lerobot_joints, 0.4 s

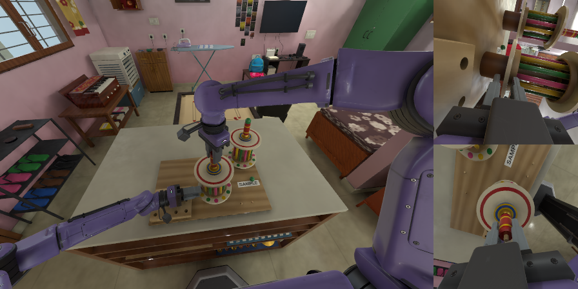R joints 150 11 44 99 -8 -81 133, 453 -48 286, 0 0 -100, -86 -50 0, 25. L joints 56 56 87 107 9 -31 -29, 442 25 80, 16 -98 -14, 2 -14 99, 24. Torso joints 782. Base. Camera 131 -12 661, 71 -10 -70, -14 -99 0
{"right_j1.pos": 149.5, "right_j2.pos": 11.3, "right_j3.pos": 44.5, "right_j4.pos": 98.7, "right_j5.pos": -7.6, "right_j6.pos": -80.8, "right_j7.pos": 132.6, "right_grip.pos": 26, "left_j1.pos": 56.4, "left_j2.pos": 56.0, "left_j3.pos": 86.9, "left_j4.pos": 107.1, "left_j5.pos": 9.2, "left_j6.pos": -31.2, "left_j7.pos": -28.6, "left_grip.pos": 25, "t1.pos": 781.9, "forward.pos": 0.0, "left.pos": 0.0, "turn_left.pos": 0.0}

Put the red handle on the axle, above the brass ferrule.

{"right_j1.pos": 146.5, "right_j2.pos": 14.0, "right_j3.pos": 47.9, "right_j4.pos": 98.8, "right_j5.pos": -11.3, "right_j6.pos": -83.0, "right_j7.pos": 119.9, "right_grip.pos": 42, "left_j1.pos": 56.5, "left_j2.pos": 56.0, "left_j3.pos": 86.9, "left_j4.pos": 107.0, "left_j5.pos": 9.2, "left_j6.pos": -31.2, "left_j7.pos": -28.5, "left_grip.pos": 25, "t1.pos": 781.5, "forward.pos": 0.0, "left.pos": 0.0, "turn_left.pos": 0.0}
